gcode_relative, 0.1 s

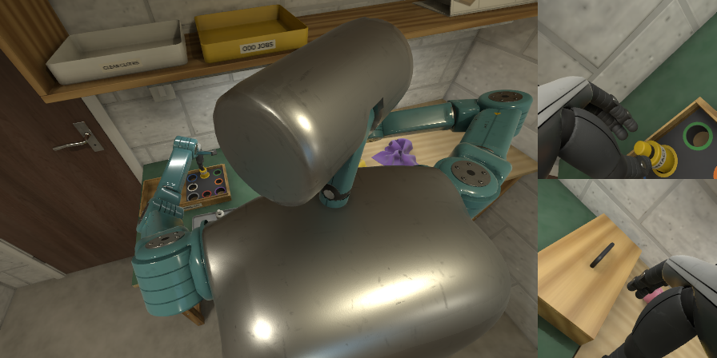R 430 -240 1004, 0 0 -100, 100 0 0, 96, tips 15 -12 123, 21 106 124, 4 106 125. L 669 243 901, 5 1 -100, -100 -1 -5, 32, tips 15 -24 124, 21 -70 126, 4 -70 125. Base. Camera -124 124 1609, 65 -14 -75, -27 -96 -6

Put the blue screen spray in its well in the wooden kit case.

T2 G91 G1 X-13.3 Y-8.4 Z2.7 A0.1 B0.4 C0.0 S32.3
